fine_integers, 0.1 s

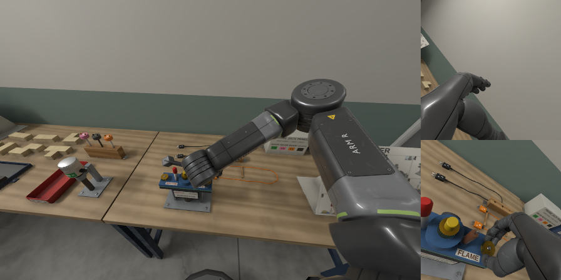R 395 -96 972, 0 0 -100, 85 -52 0, 20, tips 13 29 124, 24 63 125, 6 64 125, -10 43 56, -22 42 51. L 332 186 1447, 71 -70 -8, -70 -68 -19, 96, tips 15 12 123, 21 -106 124, 4 -106 125, -13 -107 122, -28 -104 102. Base. Head -15 38. Camera 82 -21 1429, 75 -21 -63, -26 -97 1
39471,-9578,97216,27365,15397,30,1989,1322,2878,12383,2385,6324,12501,639,6411,12474,-1014,4263,5584,-2207,4215,5078,33169,18553,144743,18166,-9686,18157,9600,1505,1196,12310,2110,-10564,12424,399,-10617,12530,-1255,-10691,12154,-2814,-10436,10223,0,0,0,-2624,6619

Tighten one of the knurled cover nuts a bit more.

39530,-9569,97172,27937,14305,21,485,2067,5782,11282,2120,4872,12002,548,5102,11967,-1066,4220,5644,-2152,4174,5104,33249,18574,144723,18175,-9699,18152,9600,1502,1195,12310,2112,-10563,12425,399,-10616,12531,-1257,-10692,12153,-2816,-10435,10223,-1,0,2,-2620,6619
